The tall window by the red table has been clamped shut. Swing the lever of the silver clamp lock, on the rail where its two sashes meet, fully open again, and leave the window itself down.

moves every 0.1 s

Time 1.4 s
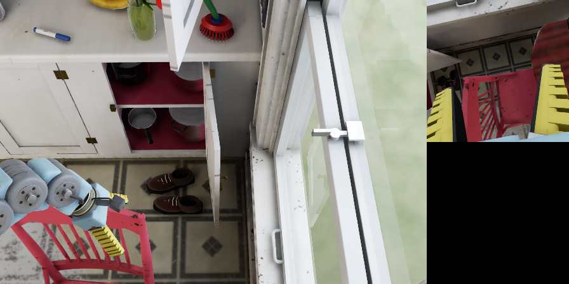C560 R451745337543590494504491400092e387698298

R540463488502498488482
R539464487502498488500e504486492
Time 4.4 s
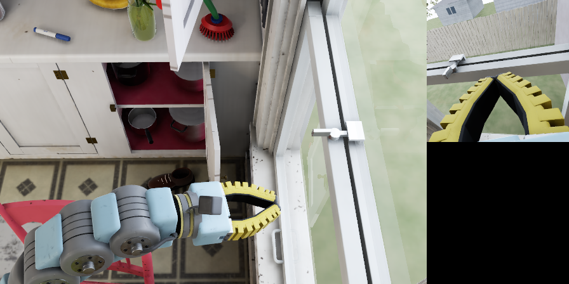C560 R524669321594526520521500402000e426691285

B500557500
B500560501
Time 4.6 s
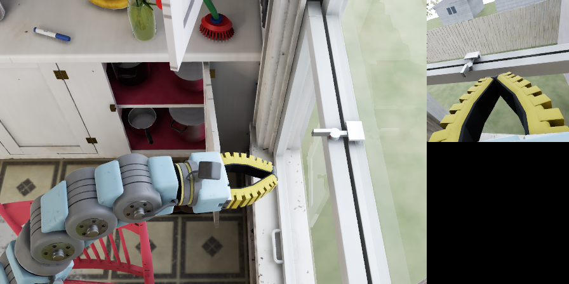C560 R523669334594526521521500402000e426691297

B501558501
B501553500
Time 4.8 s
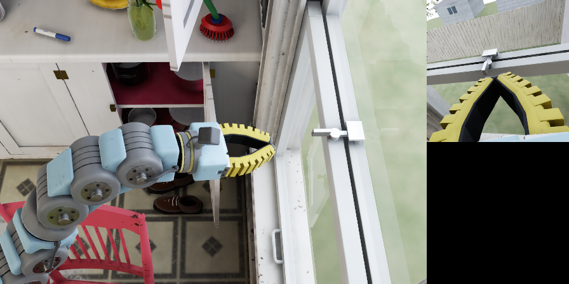C560 R523669347594526521521500402000e425691311

B500544500
B500532500
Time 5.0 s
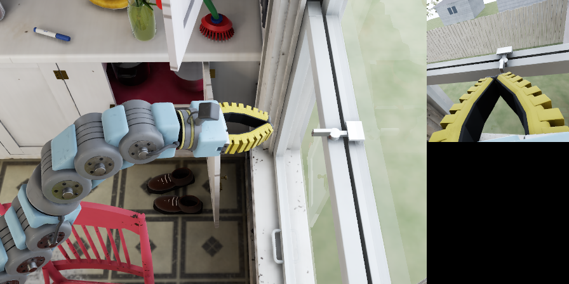C560 R523669357594526520521500402000e425691321

B501518500
hold
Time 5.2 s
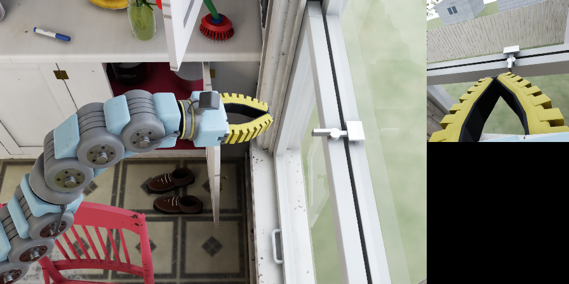C560 R524669360594526520521500402000e425691326

hold
hold
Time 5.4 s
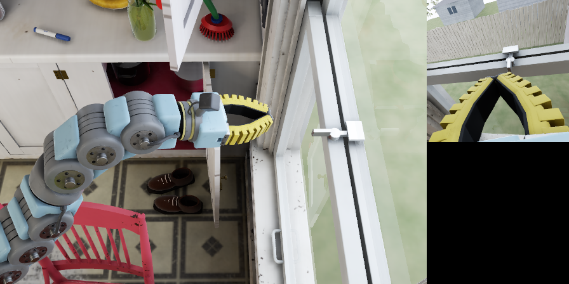C560 R523669359594526520521500402000e425691326

hold
hold
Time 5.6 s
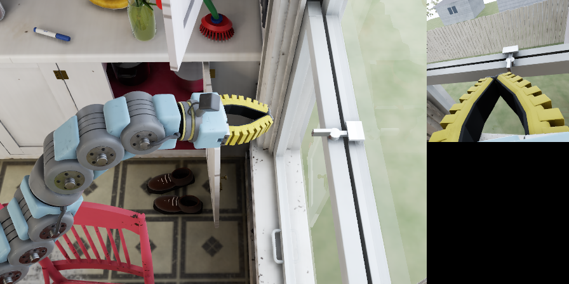C560 R523669359594526520521500402000e425691325

R507504504500501500500
R515510509501503500500
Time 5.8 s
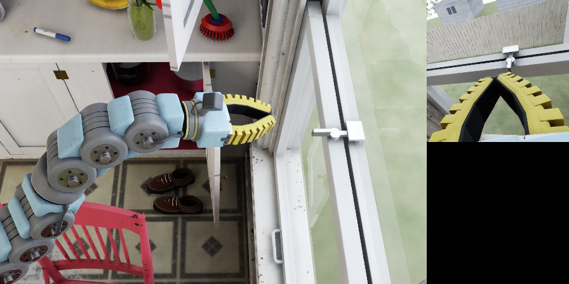C560 R526671360595526519520500402000e426691326

R523514514501505500500
R528518518500505500500
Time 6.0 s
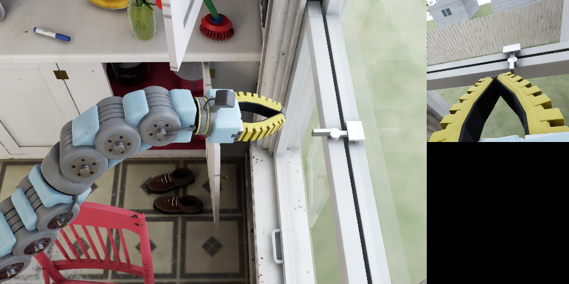C560 R531674363595526515516500401000e427690329

R529516517500506500500
R528513513500506500500
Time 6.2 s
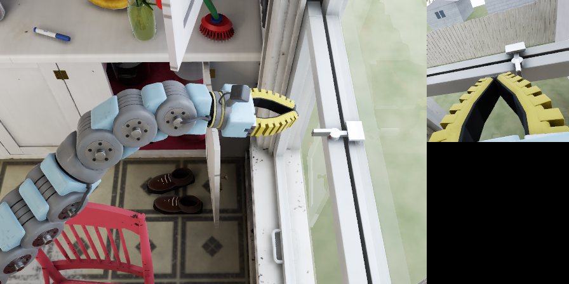C560 R538678367596526510511500401000e431688333

R525508507
R521505499e519498495
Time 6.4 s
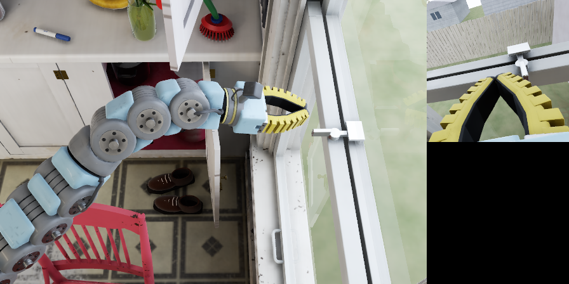C560 R543679368596526508509500400000e435685334

R515502492e514503492
R510501488
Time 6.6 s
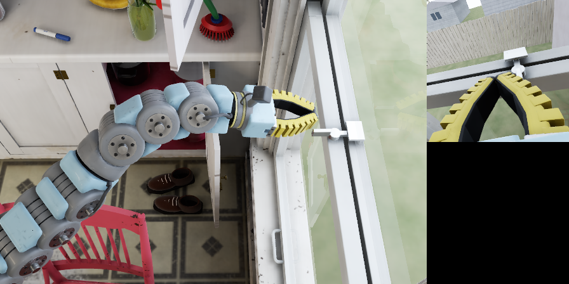C560 R546680366596526509509500400000e439685332

R504502487500495500500
R503500485500491500500
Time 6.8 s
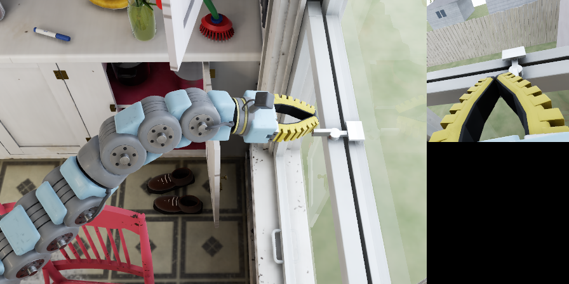C560 R546680365595526515515500401000e439687330

R504500481500488500500
R506500480500486500500
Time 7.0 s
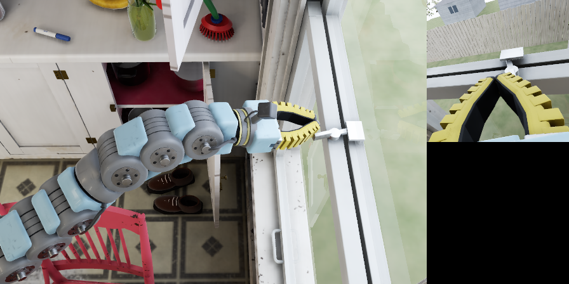C560 R546680362593526524525501403000e438686326

R509500481500485499500
R512499482499484499500
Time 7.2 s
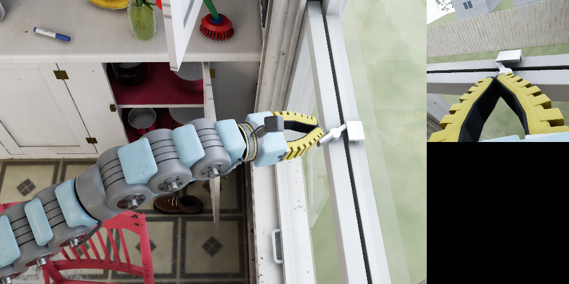C560 R547680358590526535536500407000e438683320

R514500485499484500500
R515499488500483500500
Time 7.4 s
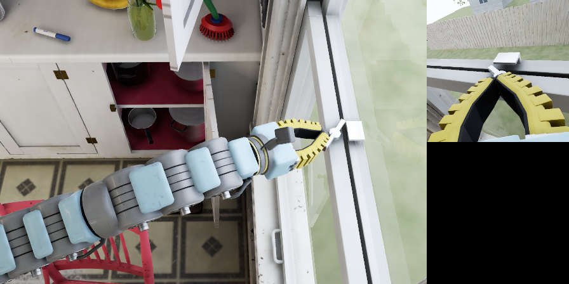C560 R549680356585526546547500412000e440678313

R515499491500482500500
R515499494500483499500
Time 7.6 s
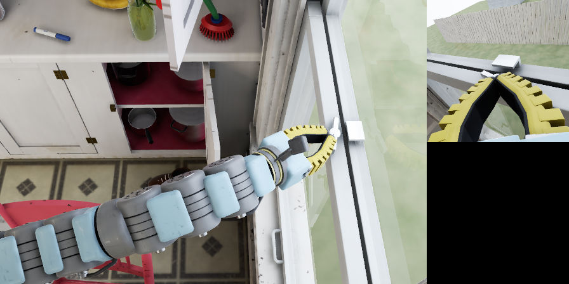C560 R552680354578526557559501419000e446677306

R513499496500489499500
R512499497500495499500
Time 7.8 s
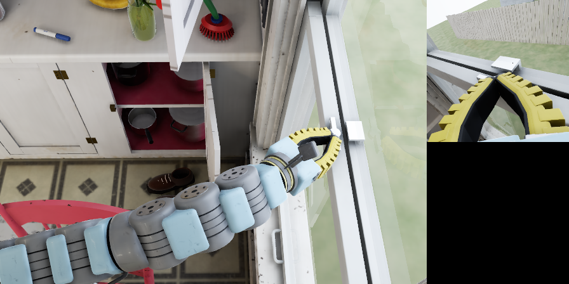C560 R553680354574526562564500423000e451677302

Re538560485
hold
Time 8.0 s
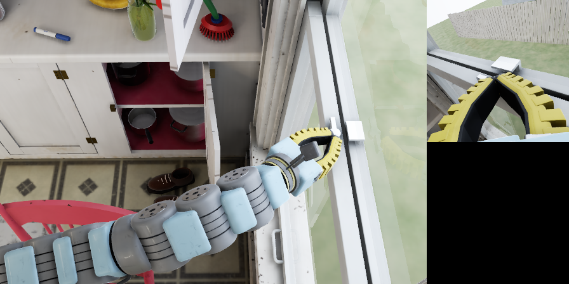C560 R553679354574526562565500424000e453679302

Re541564482
R504495500500500499510 B500500500
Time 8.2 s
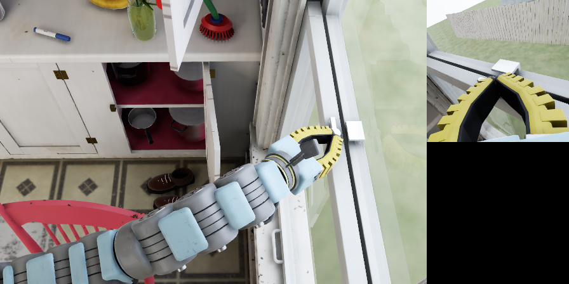C560 R553677354574527561564500423000e457687301

R504498500500500499505
R505501501501499499500
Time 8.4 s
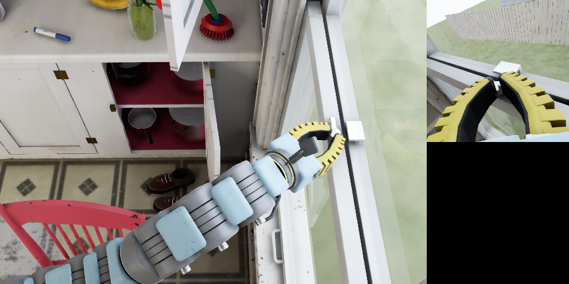C560 R553677354575526561563500423007e461693298

hold
Re476469512
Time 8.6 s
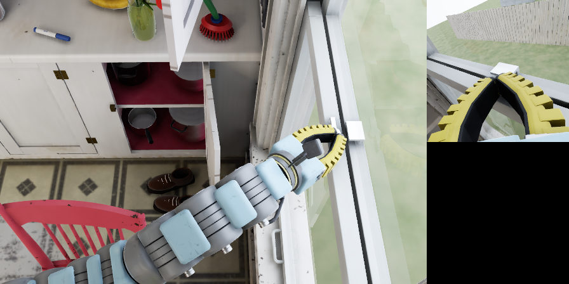C560 R554677353574526562564500423001e462694297

Re469456517
hold
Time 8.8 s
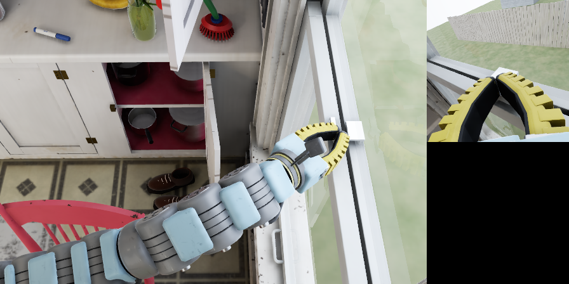C560 R555676353574525562564500423001e457686300

R495510501
R489503500499501501500
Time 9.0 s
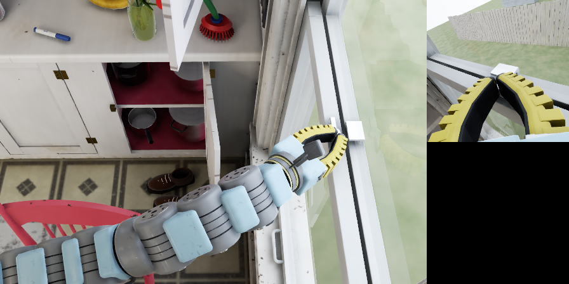C560 R554677353574525562564500423002e454683301

R481502497499502502540
R472501496499502502540
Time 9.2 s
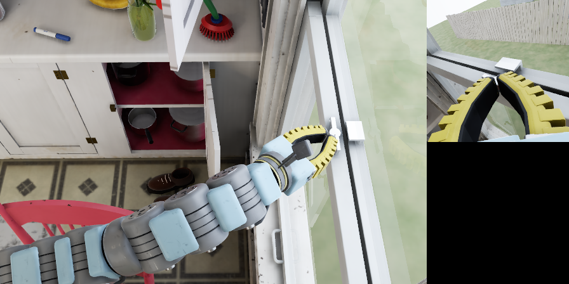C560 R548677352575526561563500423010e451684302

R469500495499503501540
R472497496500503500540e490529491
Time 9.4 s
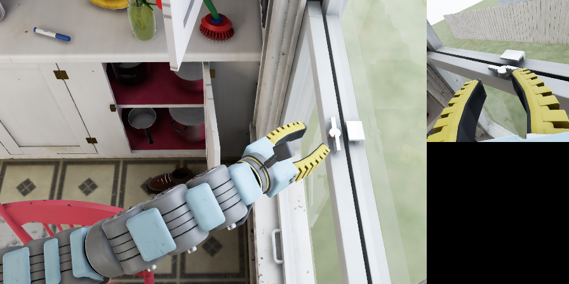C560 R542676351576527560562501421047e445687302

R477497496500503500540e501531485
R478498496500502500534e506528481
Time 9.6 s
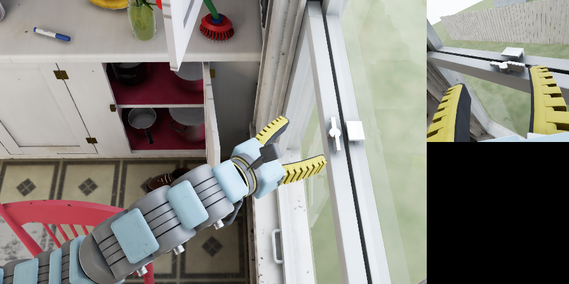C560 R537675350577526558560500420083e446694299

R475499498500502500500e505522481
R473498494500504501500e504517480
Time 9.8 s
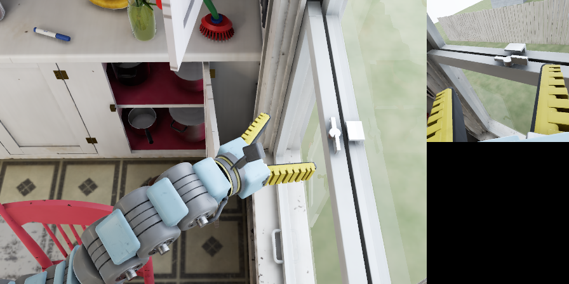C560 R532675349579526555558500418092e446699295

R472497494500505501500e503513481
R478499495500504501500e503509485
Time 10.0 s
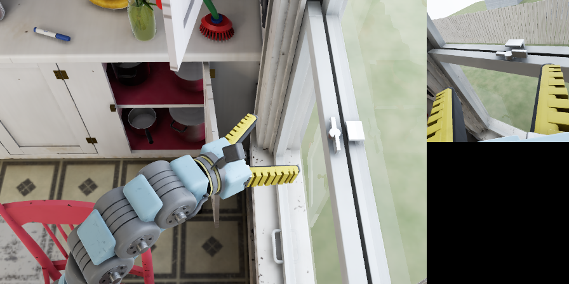C560 R525674348581526552554500416092e447702291

R486500497500502501500e503505491
R493501499
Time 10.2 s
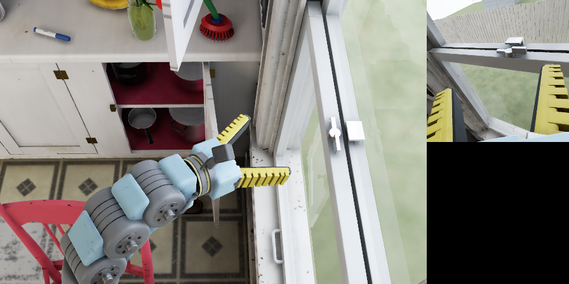C560 R523674347582527551553500415092e447703289

hold
hold
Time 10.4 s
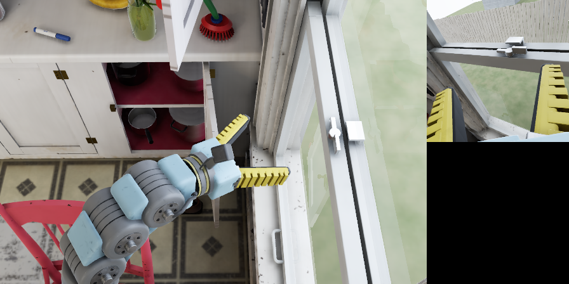C560 R523674347582527551553500415092e447703289

R500501500500500500500
hold
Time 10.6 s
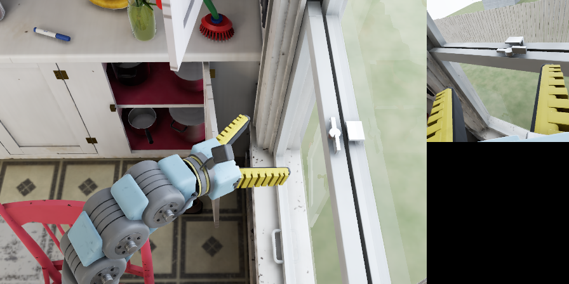C560 R523674347582527551553500415092e447703289

hold
hold
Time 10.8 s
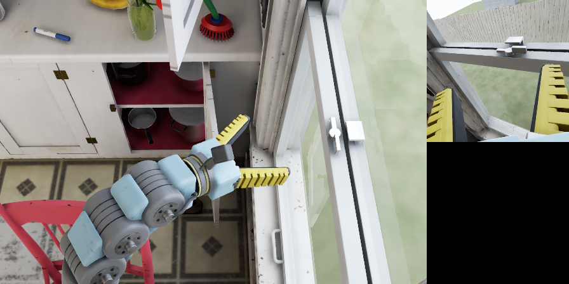C560 R523674347582527551553500415092e447703289

hold
hold
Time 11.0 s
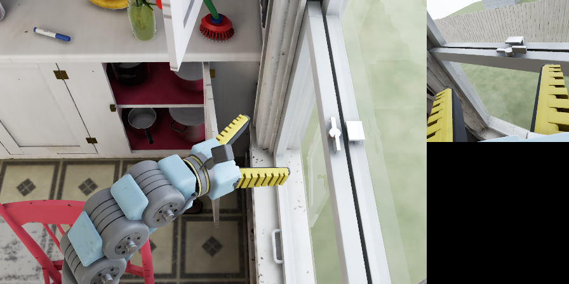C560 R523674347582527551553500415092e447703289

hold
hold
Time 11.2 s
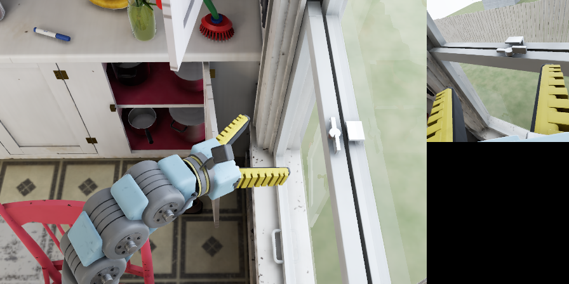C560 R523674347582527551553500415092e447703289

hold
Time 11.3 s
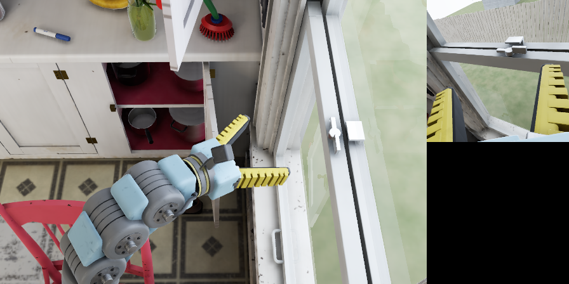C560 R523674347582527551553500415092e447703289

hold
hold
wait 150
done
